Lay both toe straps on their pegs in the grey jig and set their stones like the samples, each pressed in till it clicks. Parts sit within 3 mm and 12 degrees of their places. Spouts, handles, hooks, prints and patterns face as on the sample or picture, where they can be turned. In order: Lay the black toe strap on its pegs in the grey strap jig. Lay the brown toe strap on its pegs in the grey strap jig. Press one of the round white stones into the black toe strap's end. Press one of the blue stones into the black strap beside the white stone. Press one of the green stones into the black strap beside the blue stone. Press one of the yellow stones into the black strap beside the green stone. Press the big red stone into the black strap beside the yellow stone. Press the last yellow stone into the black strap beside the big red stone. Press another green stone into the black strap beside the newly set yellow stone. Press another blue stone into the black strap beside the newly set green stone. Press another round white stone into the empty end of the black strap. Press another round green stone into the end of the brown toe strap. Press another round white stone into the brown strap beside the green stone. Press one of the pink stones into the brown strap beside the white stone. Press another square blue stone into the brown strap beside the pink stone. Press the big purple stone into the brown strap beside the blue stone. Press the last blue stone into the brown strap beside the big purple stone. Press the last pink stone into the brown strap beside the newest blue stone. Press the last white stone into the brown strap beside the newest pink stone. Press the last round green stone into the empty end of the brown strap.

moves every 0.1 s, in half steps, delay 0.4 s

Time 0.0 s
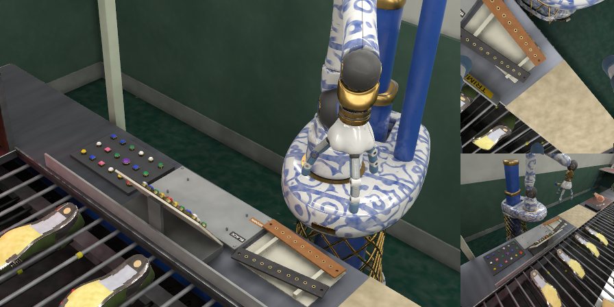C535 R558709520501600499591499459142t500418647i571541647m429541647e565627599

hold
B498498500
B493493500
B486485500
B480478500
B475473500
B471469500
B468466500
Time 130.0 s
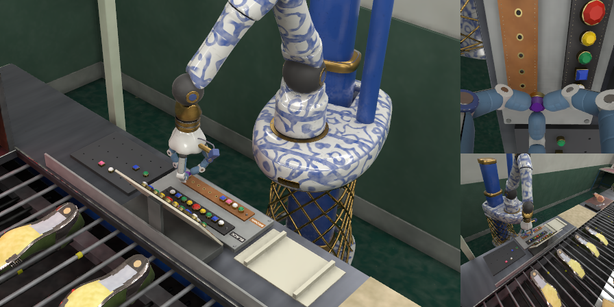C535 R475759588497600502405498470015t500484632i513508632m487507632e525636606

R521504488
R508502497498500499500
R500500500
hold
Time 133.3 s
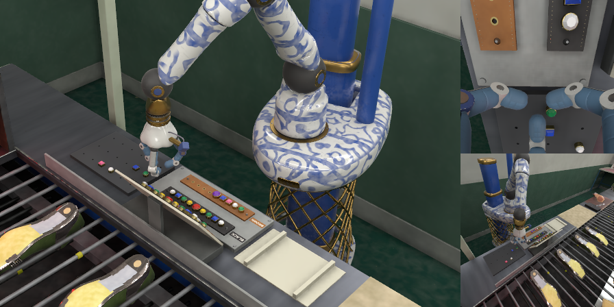C535 R452761600498600502405499469022t500480632i517509632m484510632e513641605

R486500506
R495500502502500501500
hold
hold
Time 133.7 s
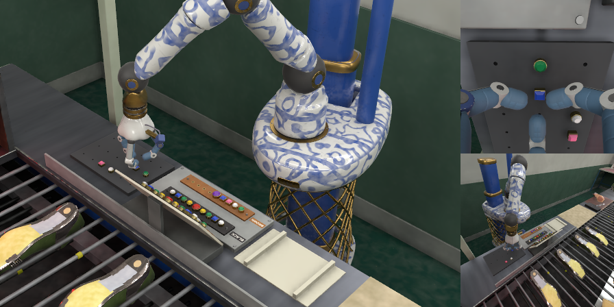C535 R439761607497600503405498469022t500480632i517509632m484510632e503646607

R503518499
R504534497
R501534498
R500522500
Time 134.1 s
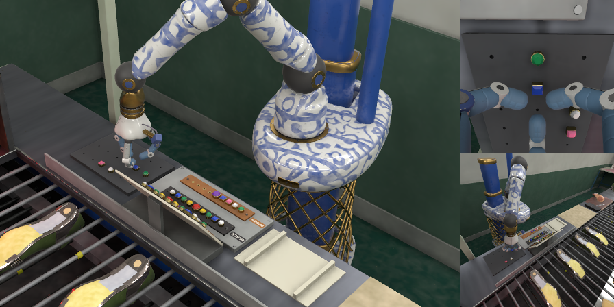C535 R438761608497600504405498469022t500480632i517509632m484510632e502647606

R500510500
hold
hold
Rt500503500i498499500m502499500
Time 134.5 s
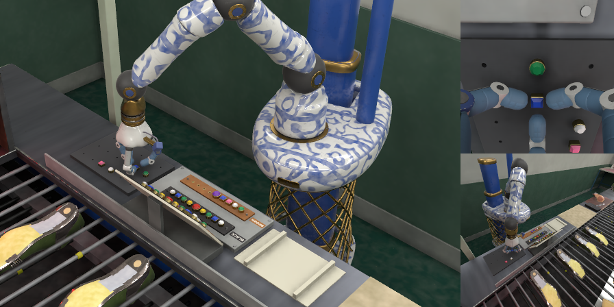C535 R438767607497600504405498469022t500480632i517509632m484510632e500649605

Rt500505500i496498500m504497500
Ri496498500
Rt500504500i496498500m504497500
Rt500504500i496498500m504498500
Rt500499500i499500500m504498500
Rt500499500m501500500
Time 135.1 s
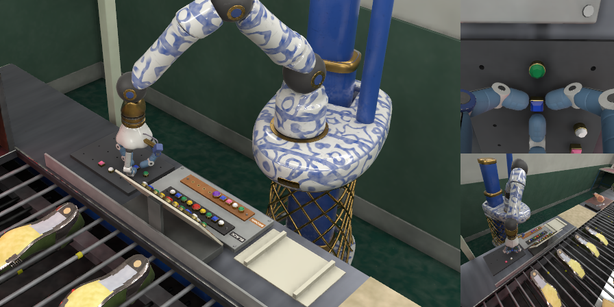C535 R438768607497600504405498469019t500483632i515509632m485509633e499650605

Rt500503498i495497496m505498496
R500498500
R500486500m504498497
R503474499t500504498i494496496m505497497
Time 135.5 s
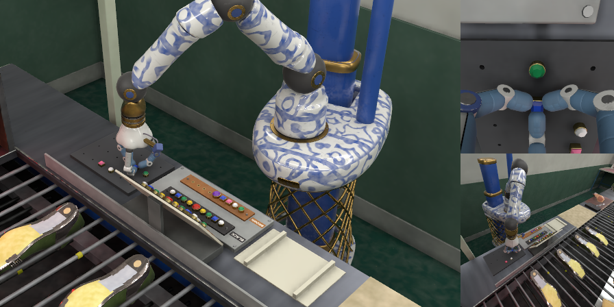C535 R438767607497600504405498469012t500486633i512508633m489506633e499650605

R514468494t500505497i493495495m505496496
R528470487498500499500m506496496
R547474476t500506496i492495494m507496495
R562482468499500497500
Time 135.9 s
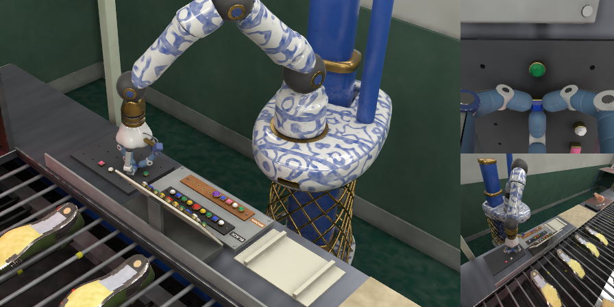C535 R438766607497600504405498469011t500485633i512508633m490506632e500649605

R577490460499500497500t500507495i490494493m508495494
R585496457497500496500t500508495m509495494
R590498457i489493492m509494493
R590500457499500497500t500509494i488493491m510494492
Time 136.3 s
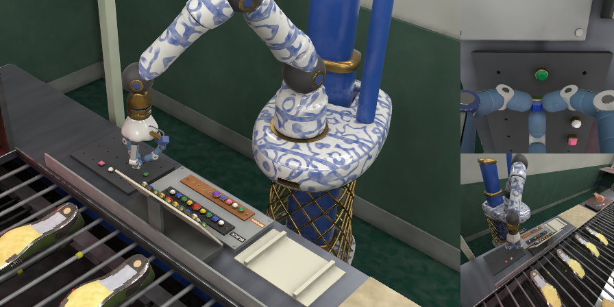C535 R444760604497600502405498469011t500485633i512508633m490506632e506644606

R589500454497500496500i488492491m511493492
R588500456t500510493i487492490m511493491
R578504462497500496500m512493491
R564508469
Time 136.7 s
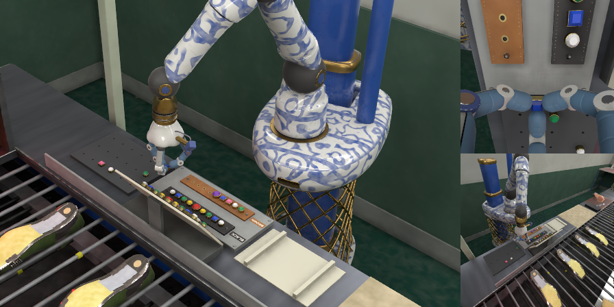C535 R462759595498600501405499469011t500485633i512508633m489506632e518638607

R544510477497500496500
R528508487
R512502494499500497500
R504500497
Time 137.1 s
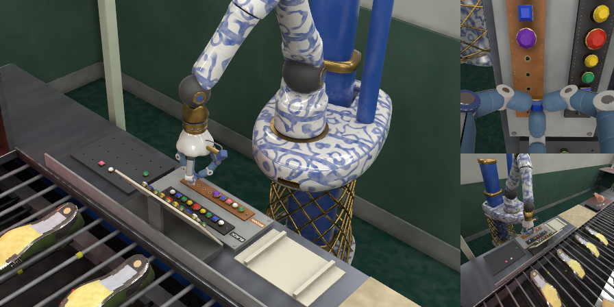C535 R480760586500600500405500470011t500485633i512508633m489506632e527635608

hold
hold
R500510500
R501520498
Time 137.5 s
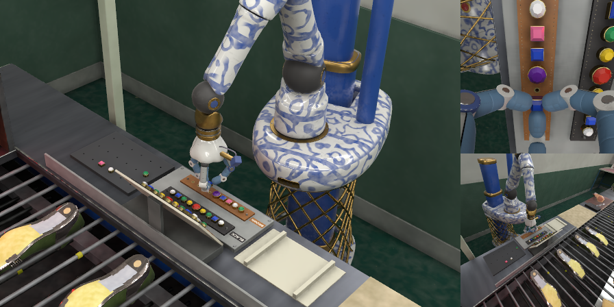C535 R487761582501600499405501470011t500485633i512508633m490506632e529634607

R501520498
R502516501
R500518500
R499520502
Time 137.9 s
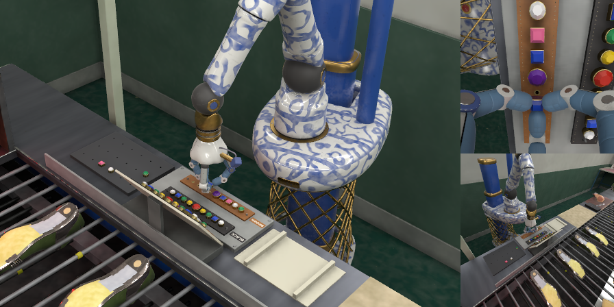C535 R487763582502600498405501470011t500485633i512508633m490506632e529635606

R499516502
hold
hold
R500504500t500508496i489493493m509495494
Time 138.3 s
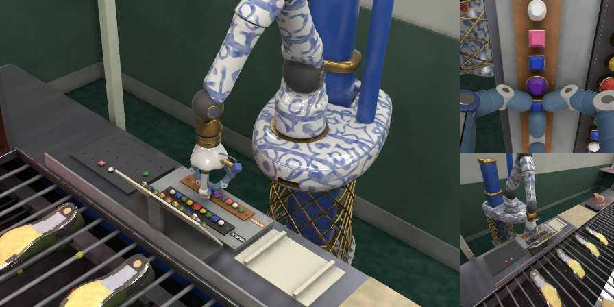C535 R487766582502600498405501470011t500485632i512507633m490506632e527637604

R500496500t500503499i496498498m504498498
R500486500t500499500i501500500m499500500
R499476502i501501500m499501500
R487474505t500497500i502501500m498501500
R469478509502500501500t500496500i504502500m495503501
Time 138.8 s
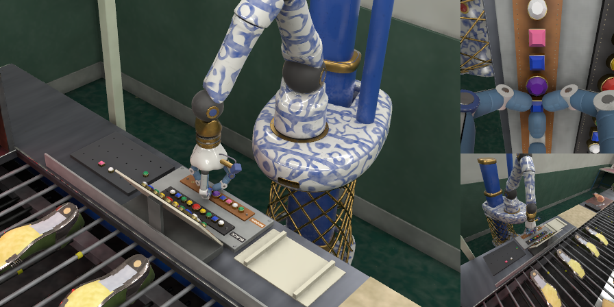C535 R487767582502600498405501470011t500485632i512507633m490506631e526637604

R448486519m495503501
R433492528502500501500m495503501
R418496532501500503500
R410500534501500503500e458522486
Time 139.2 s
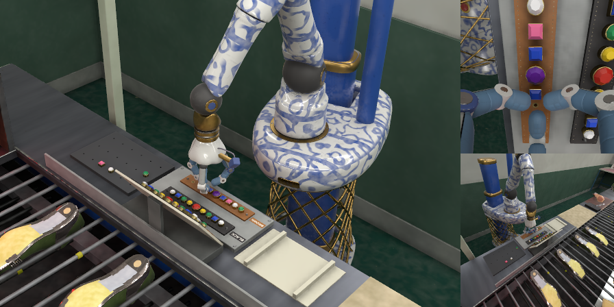C535 R485762583502600498405501470014t500483632i514508633m489507632e528635606

R407502537
R406500539503500504500
R406500539
R407502537
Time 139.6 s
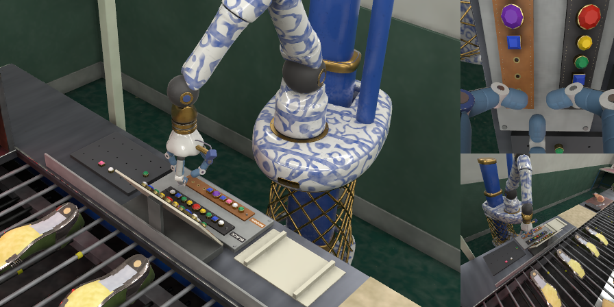C535 R470760589501600500405500469022t500481632i516510633m483510633e522637606

R404502538501500503500
R404500538
R407500537503500504500
R409502536
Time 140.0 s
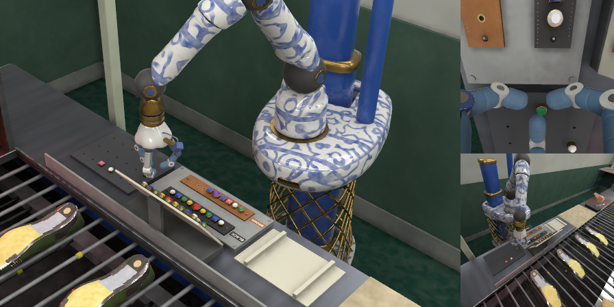C535 R450760597500600501405500469023t500481632i517510633m483510633e511643604

R418502532
R431500529501502503500
R453500519
R472500513500500504500
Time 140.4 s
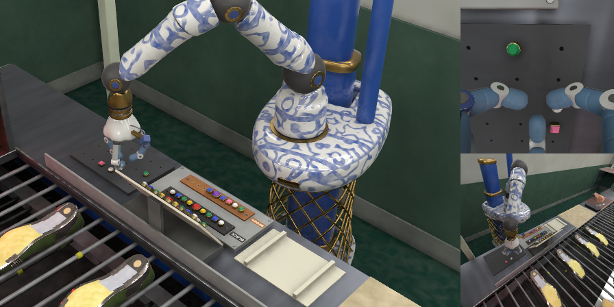C535 R429760606499600502405499469023t500481632i517510633m483510633e498651605

R487500505
R496500500501500503500
hold
hold
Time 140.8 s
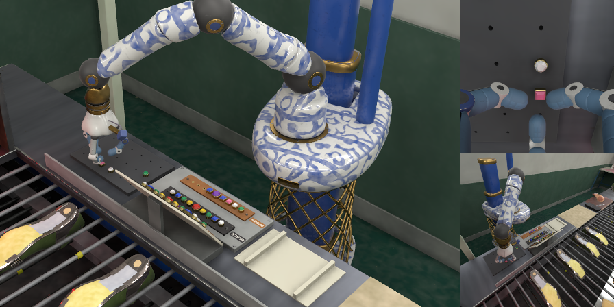C535 R416761611498600503405499470023t500481632i517510633m483510633e489659608

R500516500
R501534498
R501534498
R501522498
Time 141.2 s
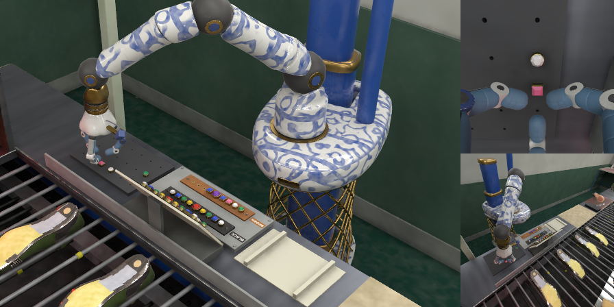C535 R415761611496600504405497470023t500481632i517510633m483510633e488659608

R500510500
hold
R500500500
hold
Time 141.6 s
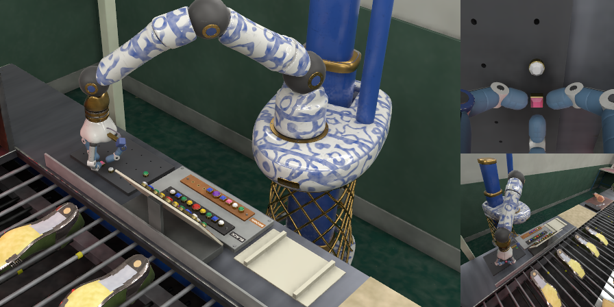C535 R415766611496600504405497470023t500481632i517510633m483510633e486662607

Rt500503501i497498500m502498500
Rt500505501i495497500m504497500
Rt500505500m504497500
Rt500505500i495497500m505498500
Rt500502500i498499500m505498500
Rt500499500i500500499m505498500
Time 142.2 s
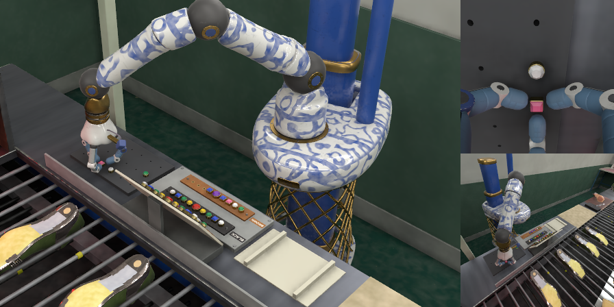C535 R415767611496600504405497470022t500481632i516509633m483510633e486662607

Rt500502498i496498497m502499498
Rt500504497i494496496m504497496
R500498500
R500486500
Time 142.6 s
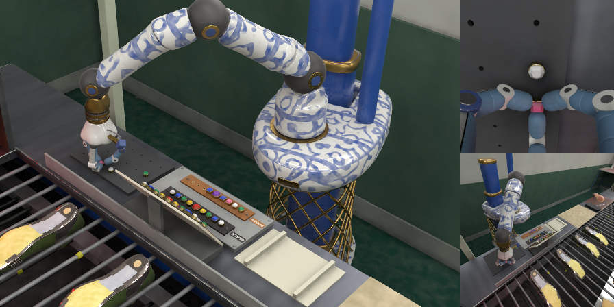C535 R415767611496600504405497470012t500486633i512507634m488507633e486662607

R503474499t500505497i494495496m505497497
R516468494t500506496i493495495m505497496
R535468488499500497500i492494494m506497495
R557474479
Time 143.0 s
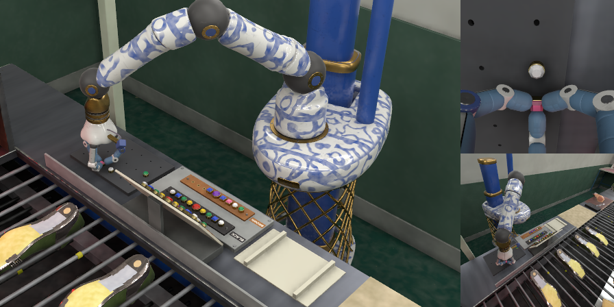C535 R415767611496600504405497470011t500485633i512507633m489506632e486662607

R573482473499500497500t500507495i491493493m507496495
R589490467499500497500t500508495i490493493m508495495
R600496464497500496500i489492492m509495494
R605498462t500509494i489492491
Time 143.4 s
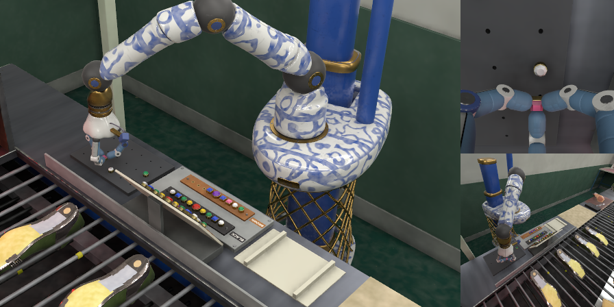C535 R418761610496600503405498470011t500485633i512507633m489506632e490657607

R605498462499500497500t500510494i488491491m510494493
R605498462t500510493i488491490m511494492
R605498462500500496500t500511493i487491489
R605498462498500495500t500511492i486490488m512493491
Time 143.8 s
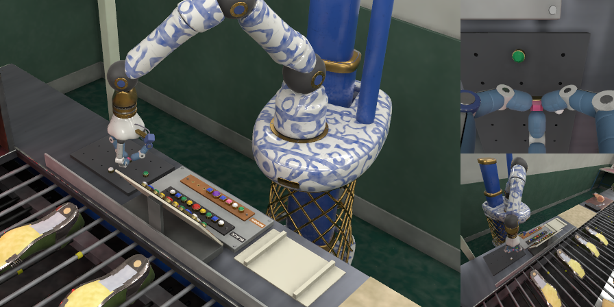C535 R437759603498600502405498470011t500485633i512507633m489506632e502647606

R602500463
R591506468
R575512474497500496500
R553512481
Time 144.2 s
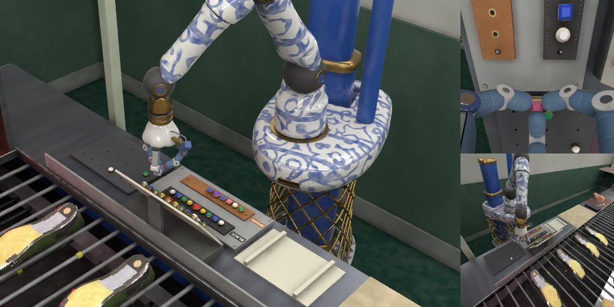C535 R460759594499600501405499470011t500485633i512507633m489506632e516639606

R532508489
R516504494499498497500
hold
hold
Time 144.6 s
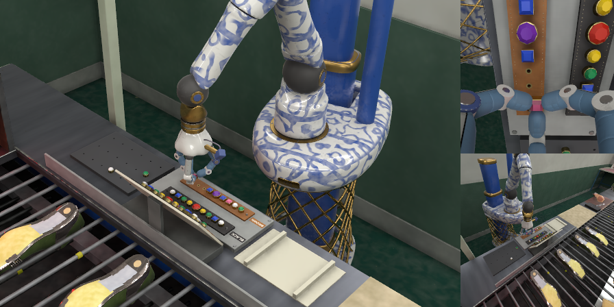C535 R479760587500600499405500470011t500485633i512507633m489506632e526635608

hold
R498510499e498506486
R498518499
R498518499
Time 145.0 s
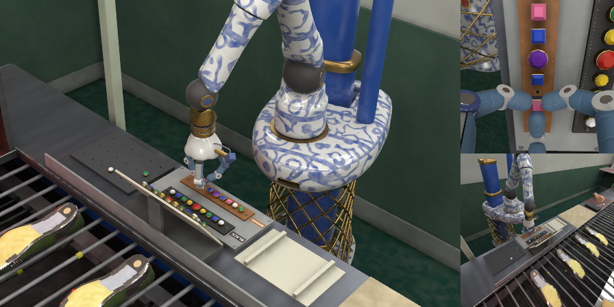C535 R484761586502600499405501469011t500485633i512507633m489506632e527635608

R499516502
R500518500i487489488m511493491
R500520500
R499516502
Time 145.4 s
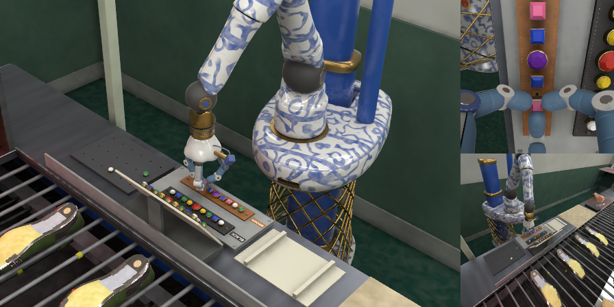C535 R484763585502600499405501469011t500485633i512507633m489506632e527636606

Ri485493489m512494492
hold
hold
R499514502499502497500t500513492i483491487m514492490
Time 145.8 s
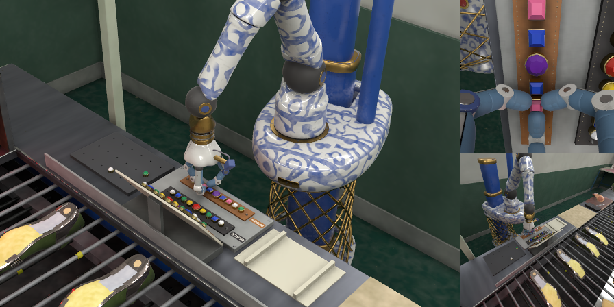C535 R483766585502600498405501469011t500485633i512506633m489505631e525637604

R499516502497502496500t500517489i479488482m519490485
R497516501497500496500i478488481m519489484
Rt500517488
hold
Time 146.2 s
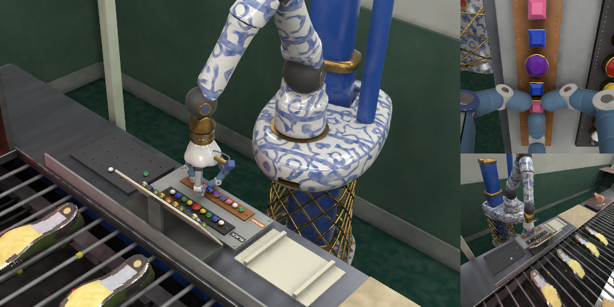C535 R483767585502600498405501469011t500485632i512507632m489506631e524637604

hold
R500504500t500509495i488493492m510494493
R500494500t500500501i499500500m501500500
R500484500t500499500i501500500m499500500
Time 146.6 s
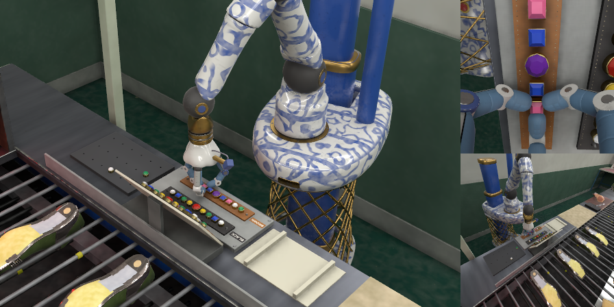C535 R483767585504600496405503470012t500485632i513507632m490506630e523638604

R497476501t500498500i502501500m498501500
R485474504502500501500t500497499
R470476508503500504500t500497500i504502500m496503501
R450484516m496503501
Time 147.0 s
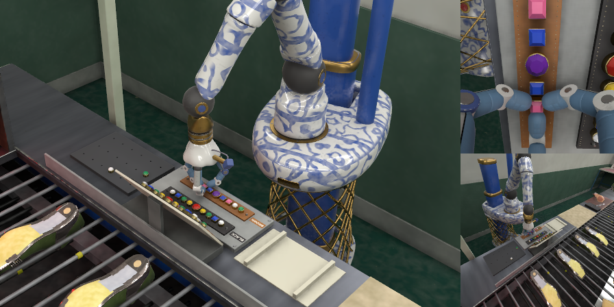C535 R483766585504600497405503470011t500485633i512507633m490506631e523637605

R434492521501500503500m496503501
R419498525504500502500i501501500
R412500526m498501501
R406502528503500504500
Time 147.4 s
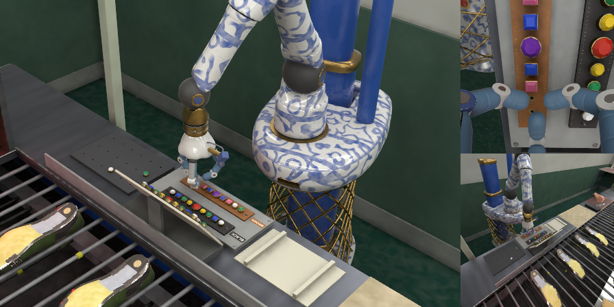C535 R479761587503600497405502470018t500482632i515508633m487507631e525636607

R406502530
R408502529503500504500
R406502528
R406500528502500505500
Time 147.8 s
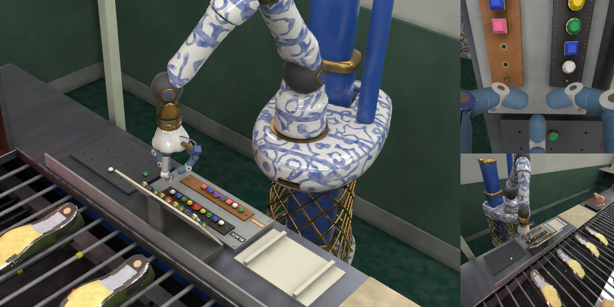C535 R461761592502600499405502470022t500481633i517509633m484510632e517639605

R409500527
R420500523502500505500
R432502521
R451500514503500504500
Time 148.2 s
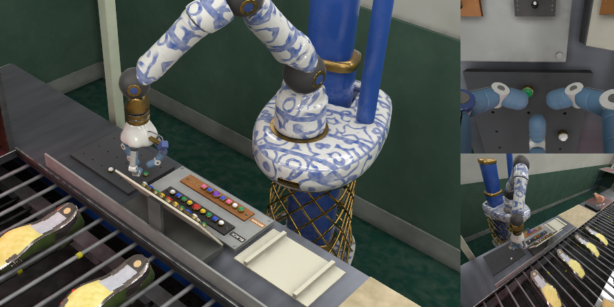C535 R441761599500600501405500470022t500481633i517510633m483510632e505646604

R470500508503500504500
R488500503
hold
hold
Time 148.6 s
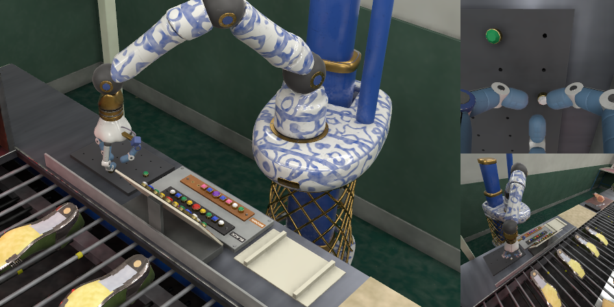C535 R424761604498600502405499470022t500481633i517510633m483510632e495654605

hold
R503518499
R503536499
R500534500
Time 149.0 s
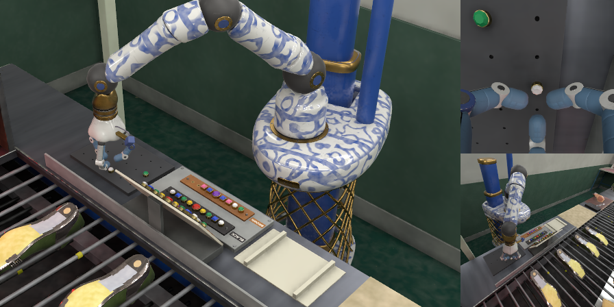C535 R422761605497600504405498470022t500481633i517510633m483510632e493656605

R500522500
R502510501
hold
R500500500
hold
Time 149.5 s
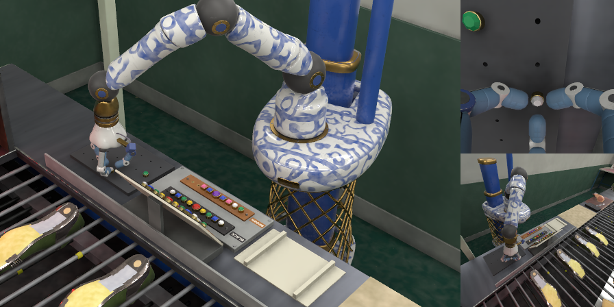C535 R422766604497600504405498469022t500481633i517510633m483510632e491658604

Rt500503500i497498500m502499500
Rt500505500i495497500m504498500
Rt500505500
Rt500504500i495497500m504497500
Rt500504500i495497500m504497500
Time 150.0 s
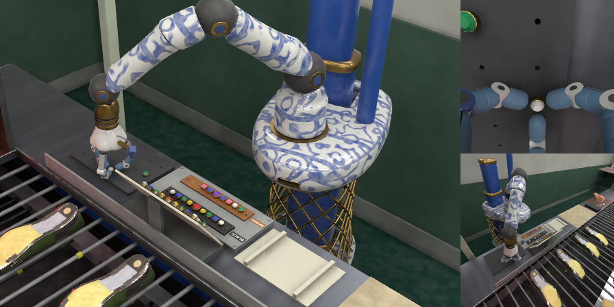C535 R422768604497600504405498469022t500481633i517510633m483510632e490659604

Rt500504500i495497500m504497500
Rt500500499i499499499m501500500
Rt500503497i495497495m505498496
R500498500
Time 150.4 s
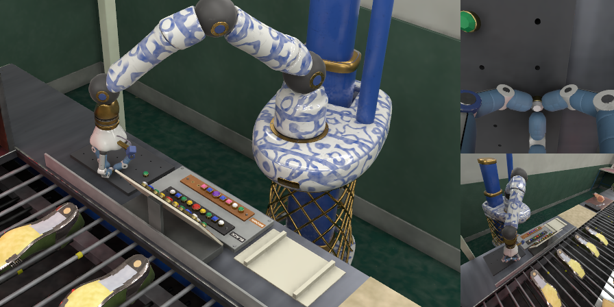C535 R422767605497600504405498470012t500486633i512507633m487508633e490659604

R500486500t500504498i494497496m505497496
R503474499
R515468496t500505498i493496496m505496497
R533468492t500505497m506496496
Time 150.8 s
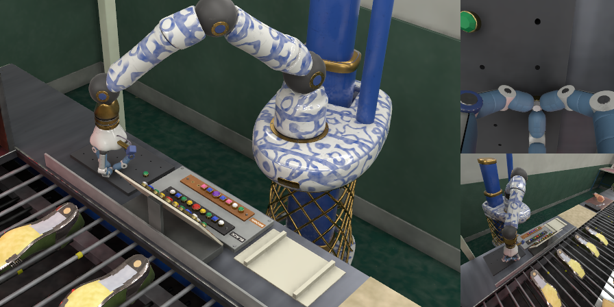C535 R422767604497600504405498470009t500487632i510506633m489507633e490659604

R556474485t500506496i493495495m507496495
R576482481i492495494m508495495e554460493
R591490477499500497500t500507495i491494493m509495494e561458494
R600496473
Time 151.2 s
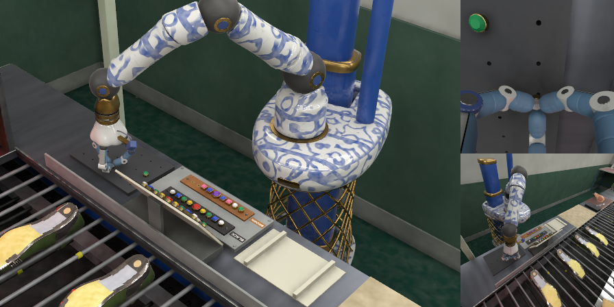C535 R423763604496600503405498470008t500488633i509506633m489506632e493656604

R604498473t500508494i490494492m510494492
R606498474i489493492
R604498473t500509494i489493491m511493492
R602500474499500497500t500510493i488492490m512493491
